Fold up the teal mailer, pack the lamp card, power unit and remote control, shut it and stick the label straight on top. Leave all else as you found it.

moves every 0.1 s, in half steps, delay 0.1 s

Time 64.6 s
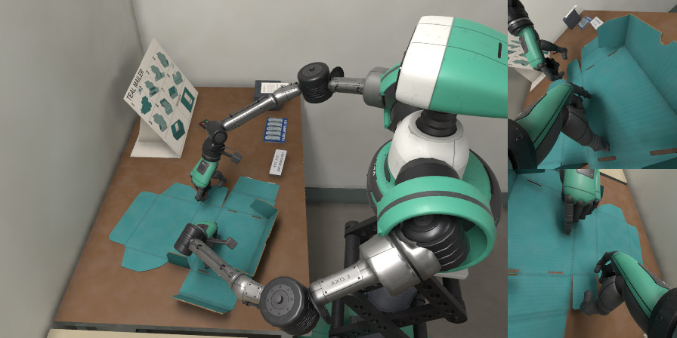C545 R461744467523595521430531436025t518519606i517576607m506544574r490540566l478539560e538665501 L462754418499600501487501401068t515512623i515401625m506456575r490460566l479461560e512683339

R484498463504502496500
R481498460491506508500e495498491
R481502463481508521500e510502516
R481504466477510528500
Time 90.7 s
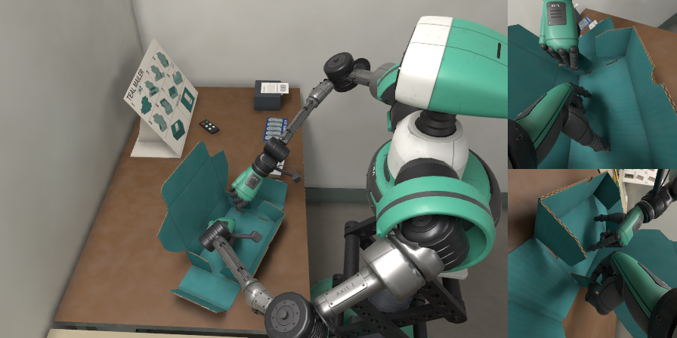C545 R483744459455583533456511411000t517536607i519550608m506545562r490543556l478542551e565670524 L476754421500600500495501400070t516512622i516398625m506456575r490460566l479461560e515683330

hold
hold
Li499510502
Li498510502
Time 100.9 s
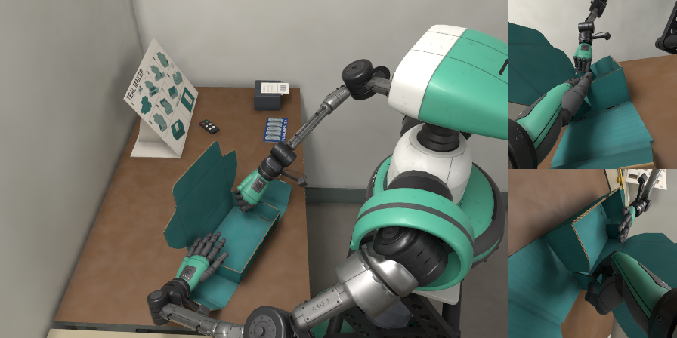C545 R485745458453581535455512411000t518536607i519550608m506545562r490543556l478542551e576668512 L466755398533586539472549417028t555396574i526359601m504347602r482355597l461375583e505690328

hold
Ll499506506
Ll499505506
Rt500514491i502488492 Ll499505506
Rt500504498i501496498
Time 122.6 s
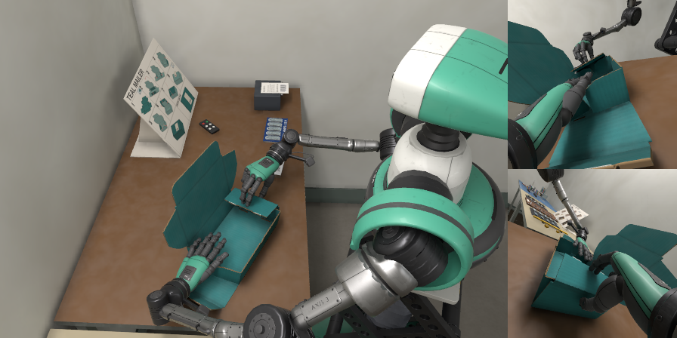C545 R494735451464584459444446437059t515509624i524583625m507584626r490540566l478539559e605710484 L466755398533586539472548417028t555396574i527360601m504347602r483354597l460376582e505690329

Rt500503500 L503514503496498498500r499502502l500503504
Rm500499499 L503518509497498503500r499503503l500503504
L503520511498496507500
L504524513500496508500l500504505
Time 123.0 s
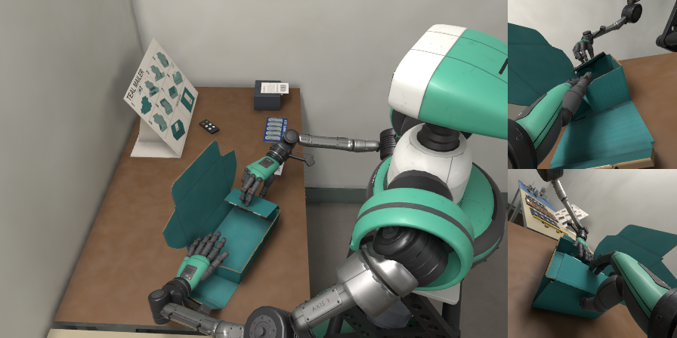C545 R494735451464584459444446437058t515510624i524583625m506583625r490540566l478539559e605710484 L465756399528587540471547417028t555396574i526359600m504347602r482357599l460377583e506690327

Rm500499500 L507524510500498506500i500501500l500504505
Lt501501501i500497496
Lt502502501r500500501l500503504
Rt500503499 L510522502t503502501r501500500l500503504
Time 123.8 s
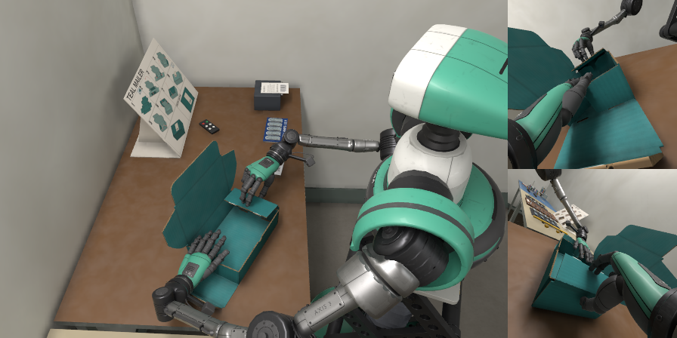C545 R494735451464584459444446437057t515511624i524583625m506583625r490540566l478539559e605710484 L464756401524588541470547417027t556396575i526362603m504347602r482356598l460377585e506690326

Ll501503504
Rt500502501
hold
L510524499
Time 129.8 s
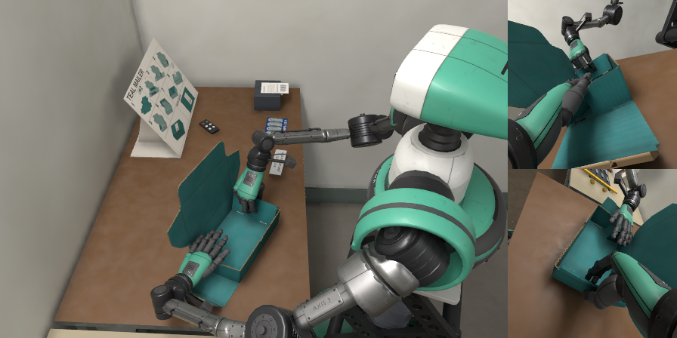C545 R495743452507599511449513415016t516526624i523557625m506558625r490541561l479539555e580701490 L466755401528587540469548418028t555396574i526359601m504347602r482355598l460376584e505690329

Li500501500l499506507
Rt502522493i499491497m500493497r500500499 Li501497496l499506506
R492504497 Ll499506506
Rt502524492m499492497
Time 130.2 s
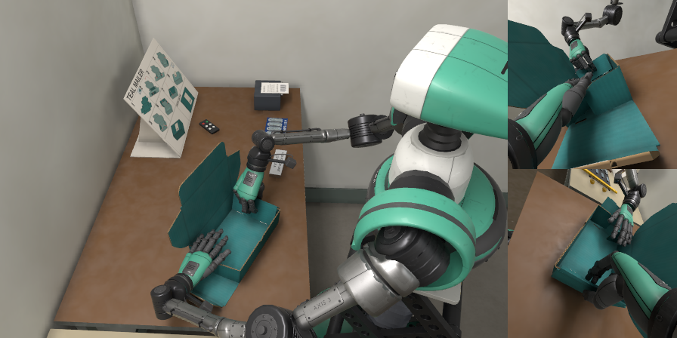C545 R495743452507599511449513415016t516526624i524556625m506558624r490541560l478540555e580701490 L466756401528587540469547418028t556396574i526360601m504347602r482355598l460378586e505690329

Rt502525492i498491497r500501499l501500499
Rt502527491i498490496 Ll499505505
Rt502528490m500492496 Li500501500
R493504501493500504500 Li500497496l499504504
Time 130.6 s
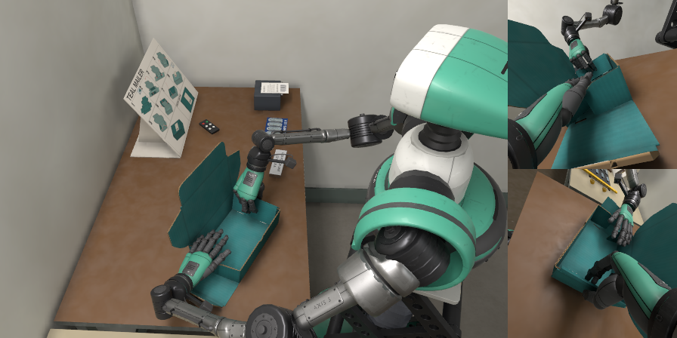C545 R495743452507599512449513415015t516526624i524555625m506557625r490542560l479540554e580701490 L466756401528587539469547418028t556396574i527360601m504347602r482355598l461379586e505690329

R497500508483500508500t502530489i497490496m500491496r500500499 Li500497496l498504505
R501500513476500512500i497489495m499490495
R501498516474500514500t502529489i497487494m499489494l500501499 Ll498505505
R501504516480500511500i497485493m498487493r500500499 Lt499500500
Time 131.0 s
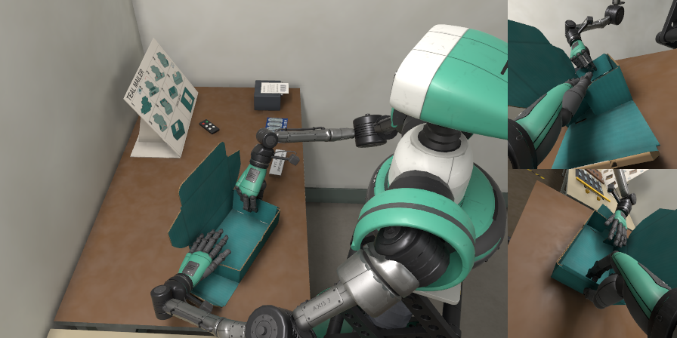C545 R495743453499600498448497414012t516531623i524558626m507559625r490542559l479541553e586702492 L466755401528587540469548418028t556396574i526360601m504347602r482355598l460375583e505690329

R498512510490500507500t503529489i495479492m498482492 Ll499509509
R497518506t503528488i495477491m498480490r499501499 Lt499500500l498510510
R494522506 Lt501500500l498507506
R493528507t505529487i502477490m500480489r500501499l500500499
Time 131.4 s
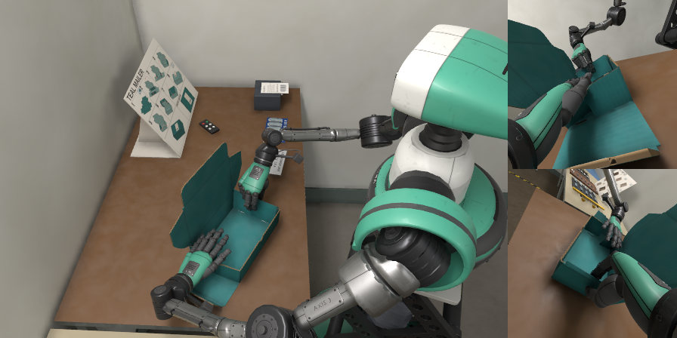C545 R496744453495600493449491415008t515534622i519556626m507557626r490542558l479541553e589703492 L466755401529587541468549419028t555396574i526360601m504347602r482355598l461378587e505690330

R494530506 Ll497505503
R496530504t504530487r500500499 Ll497505503
R496528501t503528488r500500499 Ll497505503
Rt503526489i496483492m497485492l500500499 Ll497505503
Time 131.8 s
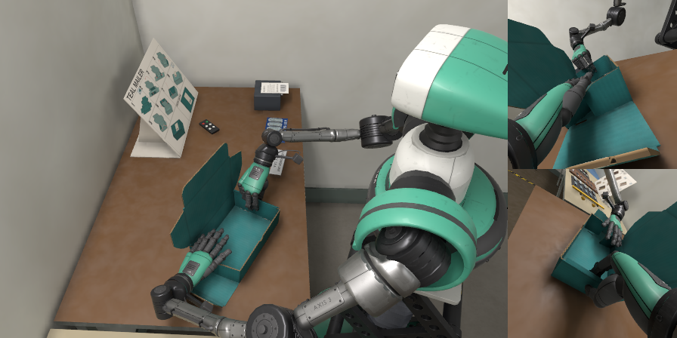C545 R495744454495600493449491415003t516536621i523553625m508554624r490543557l478541552e589703492 L466755401528587541468549419028t556396574i526360601m504347602r482355598l461378586e505690330

Rt502523491i497484493m497487493r500501499 Ll497505502
Rt501520493i496487494m497488494
Rt500517495i493490496m497491495 Ll497504502
R499526501t500512497i494493498m501494497 Ll498501500
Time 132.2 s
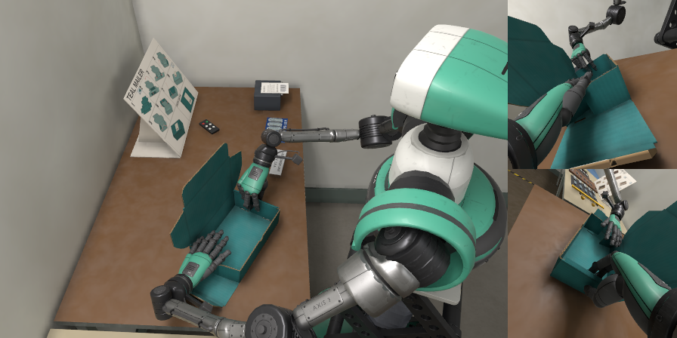C545 R495745454495600493448492415003t516534622i526552625m506553624r490543556l478541551e589703491 L466756400529588538468547417027t556395573i526360601m504347602r482355598l460380586e505690329

R499530501t500511497 Ll498499499
R497532503t500510497i497493497m500495498 Lt500501502l499499499
Rt500509497i498494497m500496498 Ll499502503
R500530503499500496500t500509498i498495498m500497499 Lt501502502
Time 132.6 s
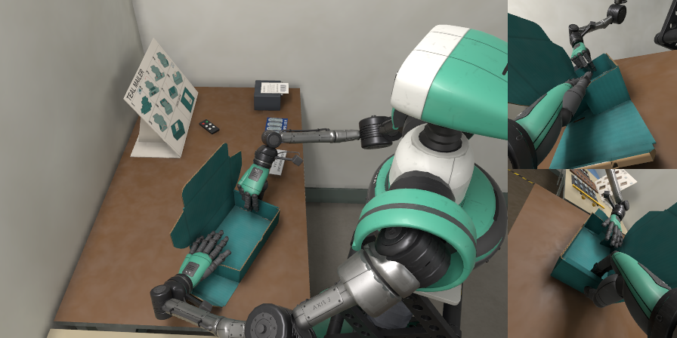C545 R495745454494600494449492415004t516532623i524551625m506552623r490544555l478541551e589703491 L466756400530588537469546417028t556396573i526360601m504347602r482355598l460377583e505690330

Rt501513496i498494497m500496498 Lt502502502
Rt501519494i497491496m499493497 Lt501502502
R500526506 Ll498501502
R500520506t502521493i497489496m499491496 Ll498502502
R498514504 Lt502501501l498502503
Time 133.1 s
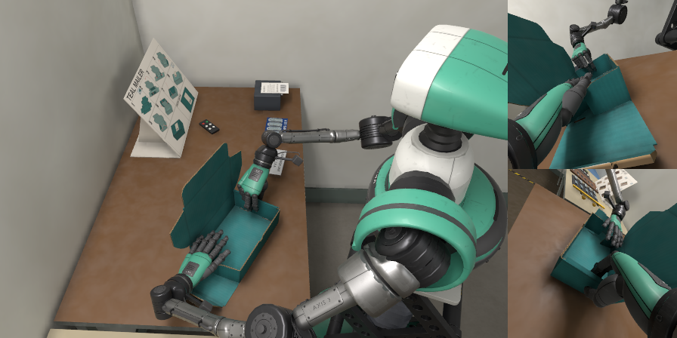C545 R495745454494600494449492414004t516533623i523551625m506552624r490544555l478541551e589703491 L466756401530587538470547417028t554396575i526359601m504347602r482355598l460376583e505690330

R498508504t501518494i498490496m500492496 Ll498504504
R498504504t501514496i499491496m500494497
Rt501510497i499493497m500496498 Lt501501501l498505506
Rt500506499i499495498m499497499 Lt502501501l498503504
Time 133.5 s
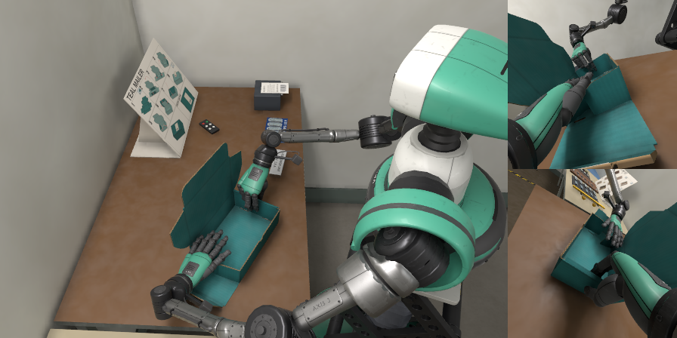C545 R495745454495600493449492414004t516533623i524552625m506553624r490544556l478541551e589703491 L466756401529588538469547417028t556396575i526359601m504347602r482355598l460376583e505690329

Rt500504499i498496498m499498499 Li500501500
Rt500502500i499497499m500499500r500499501l501500501 Li500497496l498506507
R498502504t500501500i499497499r500498502l501500502 Lt501501501
R498496504t500502500i499496499r500498503l501499503 Lt500501501
R500492506t501503499m500497498l500499502 Ll498507507
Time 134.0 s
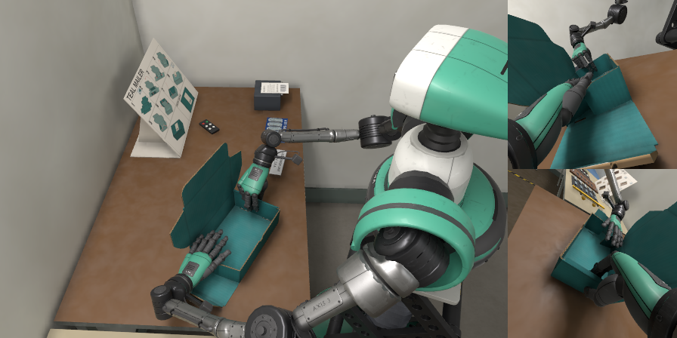C545 R495745454495600493449492415007t516532624i524553626m506554625r490542557l479541552e589703492 L466756401529587539469547417029t557397575i526360601m504347602r482355598l460376584e505690329

R500490506t501502499m500497498 Ll498507507
Rt501500500i499496499m499497499 Lt502501500i500501500
R498506504r500500501l501500501 Lt501500500i501497496l497506506
R497516506t501502499i498493497m499494497 Lt503501500
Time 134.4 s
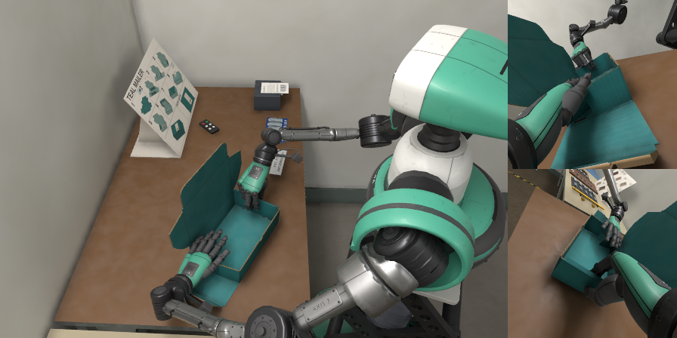C545 R495743454496600493449492415007t516532623i524554627m506555626r490542559l478540554e589703492 L466756401529587540469548418027t554396575i526361602m504347602r482355598l461378586e505690329

R497518506t499503499i498494498m500496498r499500500l501500500 Lt502501500
R497516506t499501500i499496498m500497499r500500499 Lt502501500
R498520507t499504499i499495498m500497499 Li500501500
R498522507t500508498i499494498m500495498l500501499 Lt502501500i500497496
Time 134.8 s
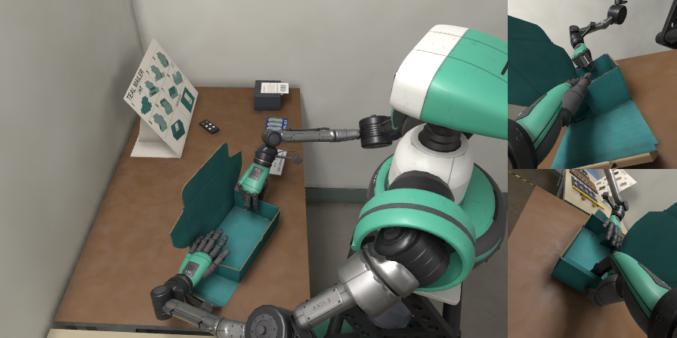C545 R495745454495600493449491415006t516532624i524553626m506554625r490542558l479540554e589703491 L466756401529587539469548418028t554396574i527359600m504347602r482355598l460378586e505690329

R498522507m500496498r500500499l500501498 Ll498505505
Rr500501499
Rt500506499m500497499
Rt500505499i499496499 Lt503501500
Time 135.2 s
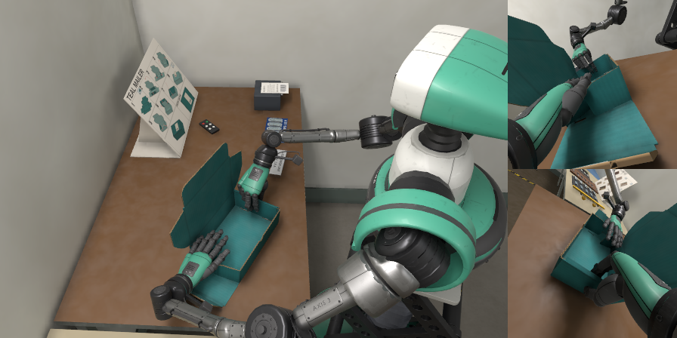C545 R495745454494600493449491414005t516532624i524552626m507553625r490544556l478541552e589703491 L466756401529587539469548418028t553395574i526359600m504347602r482355598l460379586e505690329

R501522507t500504499i499497499m500498500r500499500 Li500501500
R501526507t500503500m499499500r500498501l500500501 Li500497496l499504505
R500530508t500502500i499498499r500498503l500499502 Lt503501500
R500532508t499501500i499497499r500498504l501499503 Ll499504504
R500534508i500498499r500498505l501499503 Lt503501500l499505505
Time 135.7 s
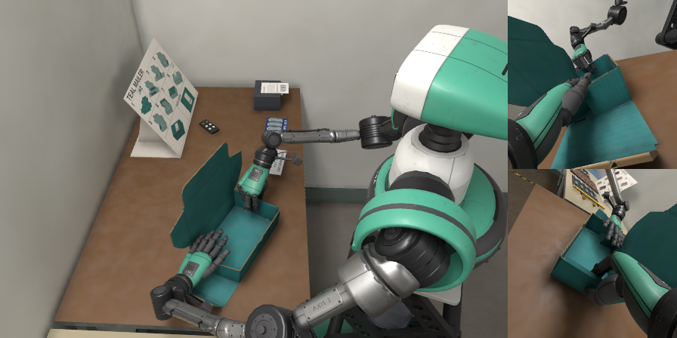C545 R495746454494600494449491414006t516531624i524552626m506553625r490543556l478540553e589703491 L466755401529587540469548418028t554396574i526359600m504347602r482355598l460377585e505690330

Rt499501500r500498506l501499503 Li500501500
Rr500497507 Lt503501501i501498497l498504505
Rt500501500l500500502 Li501497496
Rm501500500r500498507l500500502 Lt503502501
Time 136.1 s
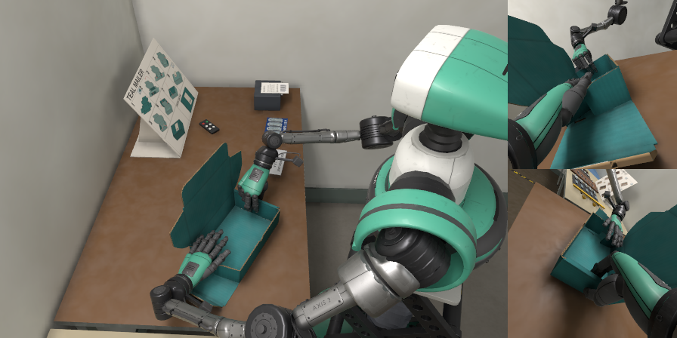C545 R495746454493600494449491414007t515530625i524552625m506553625r490542557l479539556e589703491 L466755401529587539469548418028t556396574i526360602m504347602r482355598l460375583e505690330

Ri499498500r500499507 Lt502501500l499505506
Lt502501500l499506507
hold
Rr500499507
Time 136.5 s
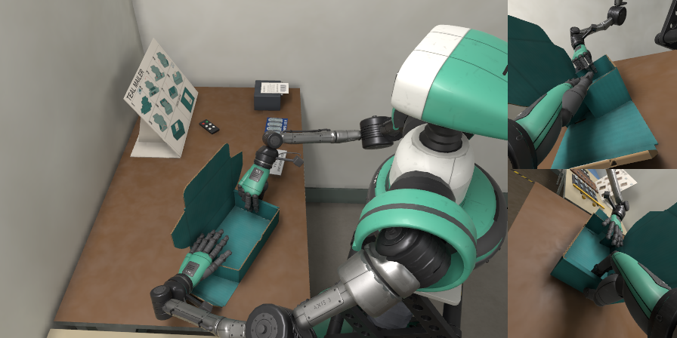C545 R495746454492600494449491414008t515530625i524552626m507553625r490541558l478539558e589703491 L466755401529587540468548418029t558397575i527360601m504347602r482355598l460375583e505690330

Rl501500501 Ll498506507
hold
Ll498507507
Lt499500500
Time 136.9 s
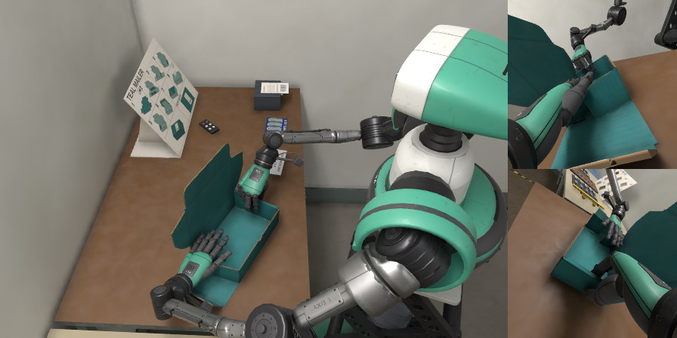C545 R495746454492600494449491414008t515530625i524552626m507553626r490541558l479539558e589704491 L466755401529587540468548418029t558397575i527359601m504347602r482355598l460376584e505690330

hold
Ll498506506
R501530507 Lt502501500
Lt503501500l498505505
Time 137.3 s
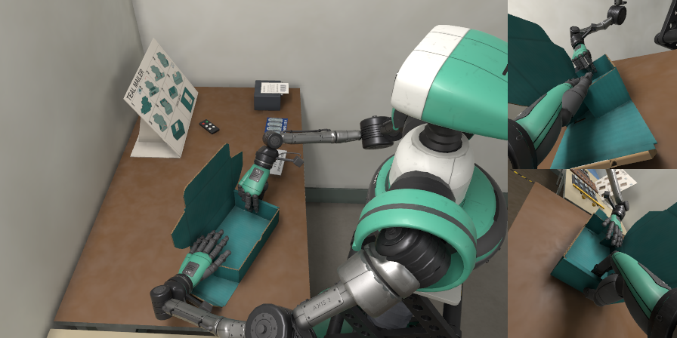C545 R495746454492599494449491414008t515530625i524552626m507553626r490541559l479539558e590704491 L466756401529587539468547418029t556397574i527359601m504347602r482355598l460378586e505690330

R500528506t500501500i500499500r500499504
R498520504t499500500r500500502 Lt503501500
R498510504t500499500i500501500m500501500r500500501 Lt501501500i500501500
R497504503t500498500m500502500 Lt499500500i500497496
R497498500t500497500i500505501m500502500 Lt497499500
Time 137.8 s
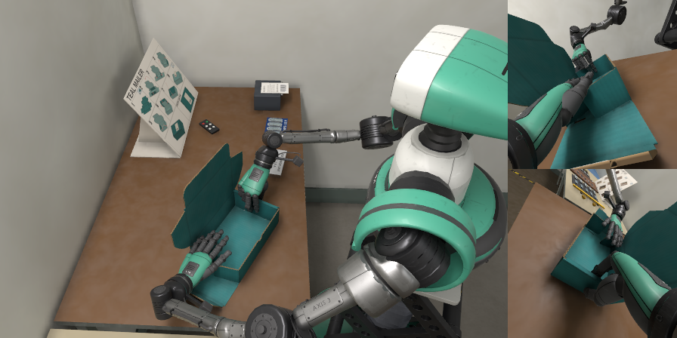C545 R495746454494600494449492414009t515529625i524552626m507554626r490541559l479539558e589703491 L466756401529587539469547418028t557397574i526361602m504347602r482355598l460379586e505690329

R496492498t500497500i500504500m500503500 Lt501500500
R494486497t500494500i500507500m500508500r500500501 Lt501500500
R492484497t500492500i500516497m500513500r500500502 Lt499499500l498504504
R493488498t500495500i500517499l500500501 Lt497499500
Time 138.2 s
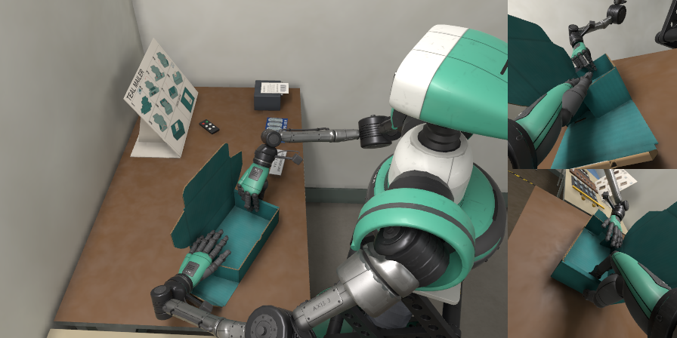C545 R495743453496600493449492415018t515525625i523556627m507560625r490541560l479539559e588703492 L466756401528587539469547418028t556396574i526359601m504347602r482355598l460378586e505690329

R494494500t500499500i500512499r500500502 Lt496499500i500501500
Rt500503500i500504501r500500502 Lt500500501i500497496l498503504
Rt500504500
Ri500499500r500500502 Lt502501500
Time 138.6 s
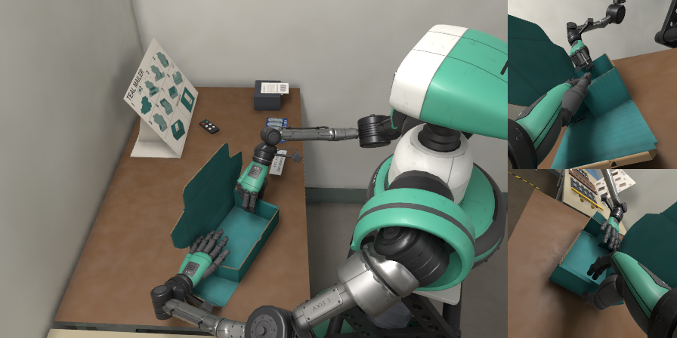C545 R495742453496600493449492415031t515523625i523570626m507569626r490541562l479539559e588703492 L466756401528588539468547418027t554396574i526361602m504347602r482355598l460376584e505690329

Rr500500502 Lt501500500l498505506
Li500501500l498505506
R493504501r500500502 Li501497496
Ll498507507
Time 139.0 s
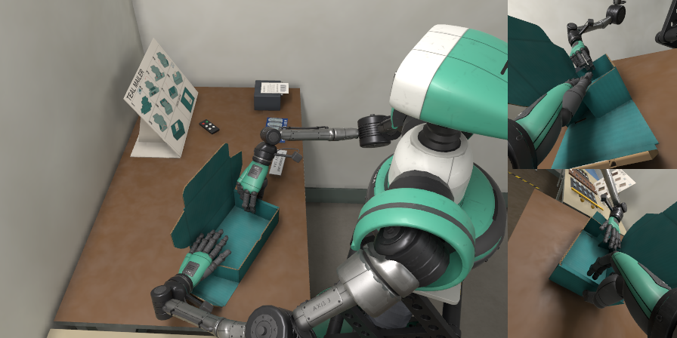C545 R495742453496600493449492415029t515525625i523569625m507569626r490541565l479539559e588703492 L466756401528587540468548418027t556396574i526361603m504347602r482355598l460374581e505690329

R494504500r500499501 Ll498507508
R494504500 Lt501500500
Ll498507507
Li500501500l498508508
R496486501t500496500i500504500m499504500 L507498499t498499500i500497496
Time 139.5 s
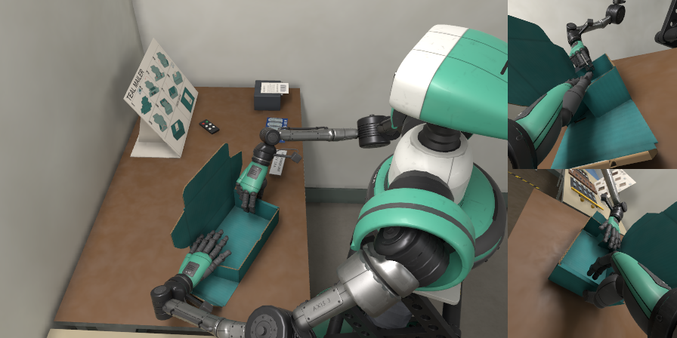C545 R495742453496600493449492415029t515525625i523569625m507569626r490540566l479539559e587703491 L466756401528588539468547418028t557396574i527359600m504347602r482355598l460377585e505690329

R497460503 L507452499t499500500i500497496l497507506e494480467
R498440504 L503408500l499504504e493462449
R501432501 L500380500l501498498e493454446
R503448500 L502378496l502495496
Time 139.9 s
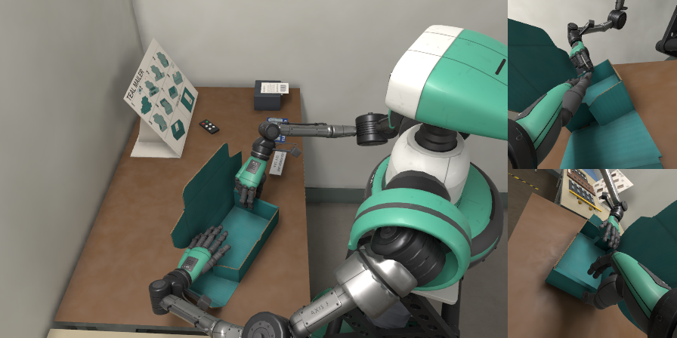C545 R494734454496600493448492415036t515521625i523573625m506572626r490540566l479539559e586701494 L466744401532587537470546417028t555396574i526360601m504347602r482355598l458384591e504684320

R503476500 L500388492l502494495
L489414474497496503500l501496496
L474442453494492508500
L465468431494490511500
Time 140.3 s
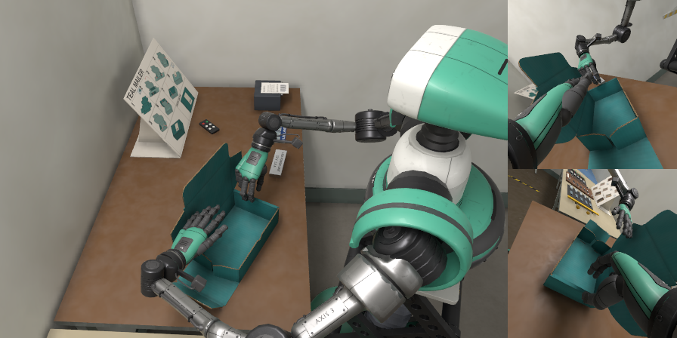C545 R494729453496600493448492415037t515521625i523573625m506573626r490540566l479539559e586700495 L465723397530588536472545415028t555396574i526360601m504347602r482355598l460378586e505676311

L461480421494488514500l500501501e514468456
R501500499 L461486419491488514500l500501501e515466458
L459486420491488514500l500498497
L459486420491488514500
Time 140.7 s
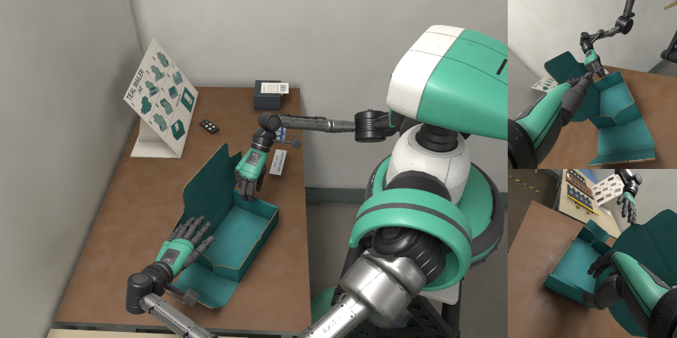C545 R494729453496600493448492415037t515521625i523573625m506573626r490540566l479539559e586700495 L456719382518592534475538411028t555396574i526360601m504347602r482355598l461381590e508670302

L459486420493486515500
L470490440494490511500l499497496
L485496470
hold
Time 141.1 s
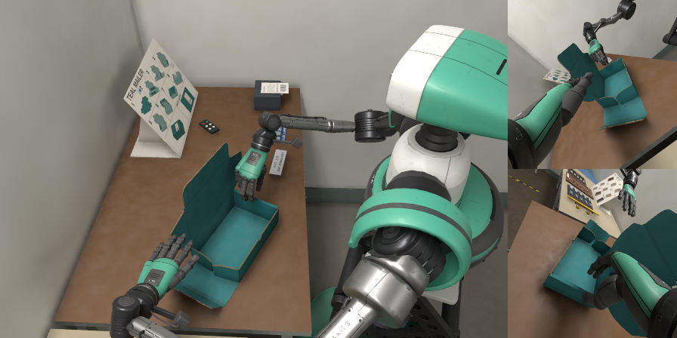C545 R494729453496600493448492415037t515521625i523573625m506573626r490540566l479539559e586700495 L449717368508595531479532408028t555396574i526360601m504347602r482355598l461380589e510667298

L500500503499500501500
hold
hold
hold
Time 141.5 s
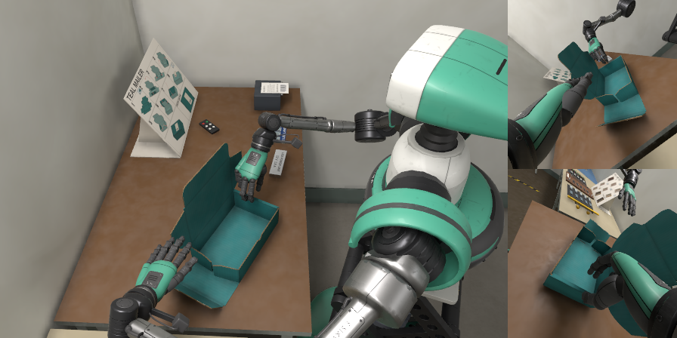C545 R494729453496600493448492415037t515521625i523573625m506573626r490540566l479539559e586700495 L449717368507595530478531407028t555396574i526359601m504347602r482355598l460380589e510667298

hold
hold
R503498500
R504496499 L503498500
Li500501500
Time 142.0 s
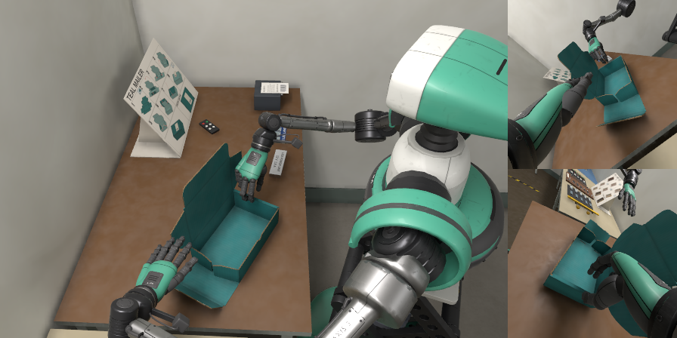C545 R495729453496600493448492415037t515521625i523573625m506573626r490540566l479539559e586700495 L449717368507595530478531407028t555396574i526359601m504347602r482355598l460380588e510667297

Li500497496
hold
Rt500503500i500499500m500499500
R493500487499504501500t500507500i500495500m500494500
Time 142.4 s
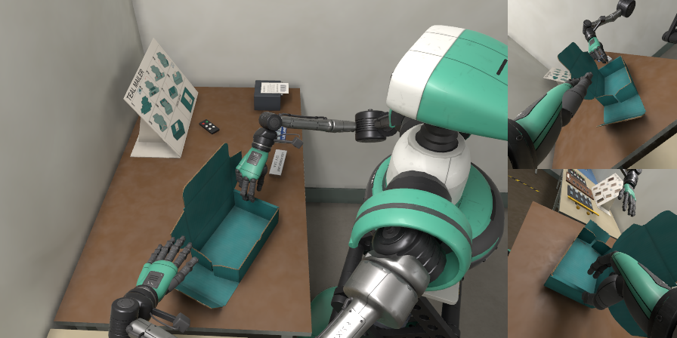C545 R495728453496600493448492415036t515521625i523573625m506572626r490540566l479539559e586700495 L449716368507595530479531407028t555396574i526359601m504347602r482355598l460380588e510667297

R481502466497512503500 L500500500
R471502447496518504500t500506500i500495500m500494500
R469504441496520504500t500505500i500495500m500494500 Li500501500
R469502441496522504500t500505500i500495500m500494500 Li501497496
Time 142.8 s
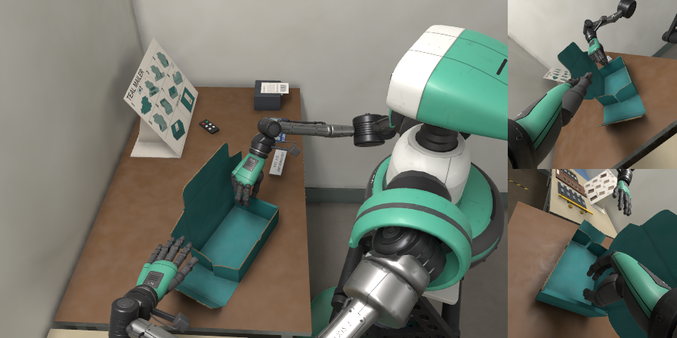C545 R489729444493599491440488421022t515529625i523566625m506565626r490540566l479539559e583703490 L449717368507595530479531407028t555396574i526360601m504347602r482355598l460379588e510667297

R469504441496522504500t500505500i500495500m500494500
R470508446496520504500t500505500i500495500m500494500
R471520447496518504500t500505500i500495500m500494500
R478542460496514504500t500505500i500495500m500494500 Li500501500
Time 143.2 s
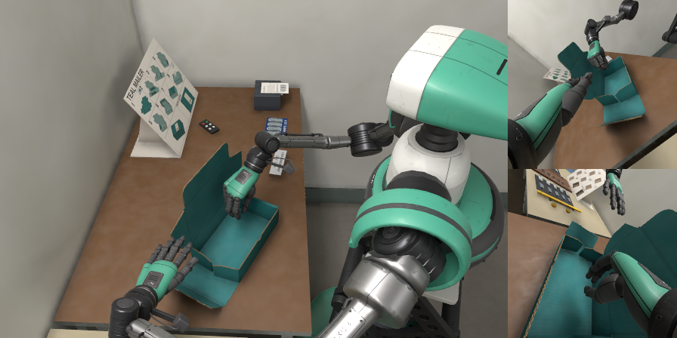C545 R483731433489599489430485431009t515535625i524560626m506557626r490540566l479539559e580706483 L449716368507595530478531407028t555396574i527359600m504347602r482355598l460379588e510667297

R488570479497508503500t500506500i500494500m500494500 Li500497496
R496582493t500506500i500494500m500495500
R500578500t500505500i500494500
R500560500t500506498i500497499m500497498
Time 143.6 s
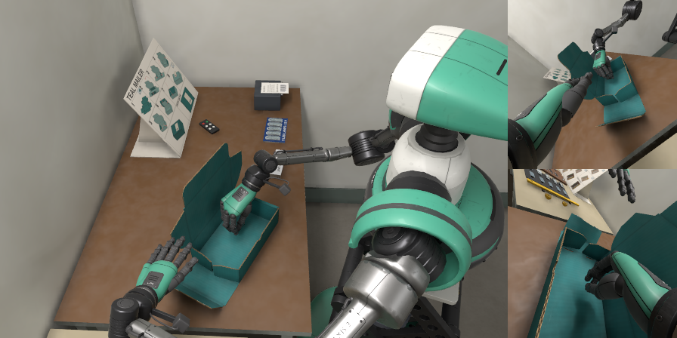C545 R481746430488599488427483433000t515541625i524554626m506552626r490540566l479539559e582709479 L449716368507595530478531407028t555396574i526359601m504347602r482355598l460379588e510667297

R501544501t502519492i498491496m499490495r500501498l500500498
R500532500t503530485i496486493m499485491r500500497 Li500501500l500501501
R500530500t502523489i497489495m499489493l501501497 Li500497496l500498497
R501522499t502513495i499494498m501494497r500500497l501501497
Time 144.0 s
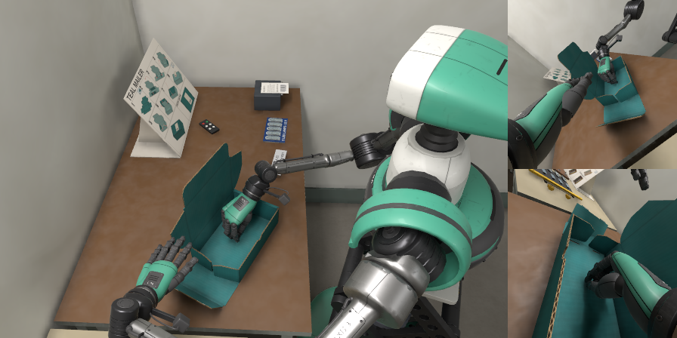C545 R481753430487598488428482433000t515547623i522552625m504548624r490540563l479539557e582710478 L449716368507595530478531407028t555396574i526361602m504347602r482355598l461381589e510667297

R503522500501502499500t502514494i500492497m501494497r500500497
R503520500t504526484i497484492m501489493l500500498 Li501497496
Rt505534478i494479489m499484489r500500497l500500498 Li500501500
Ri493481490l500500498 Li501497497
